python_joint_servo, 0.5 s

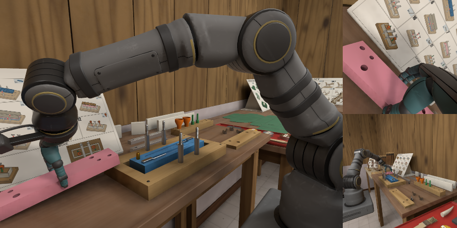R joints -59 33 -10 75 -35 62 70, 458 351 41, 0 -14 -99, 99 -12 2, 51, tips 13 7 105, 20 71 105, 5 71 105. Torso joints 416. Base. Camera 31 473 238, 67 -72 -18, -74 -68 -1
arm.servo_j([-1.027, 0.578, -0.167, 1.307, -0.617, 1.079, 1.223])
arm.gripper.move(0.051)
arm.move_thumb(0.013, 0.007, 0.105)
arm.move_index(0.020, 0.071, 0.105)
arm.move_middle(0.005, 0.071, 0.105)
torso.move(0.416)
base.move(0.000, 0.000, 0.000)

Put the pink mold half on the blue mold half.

arm.servo_j([-1.024, 0.557, -0.162, 1.266, -0.607, 1.128, 1.187])
arm.gripper.move(0.036)
arm.move_thumb(0.014, 0.031, 0.101)
arm.move_index(0.019, 0.057, 0.104)
arm.move_middle(0.005, 0.058, 0.102)
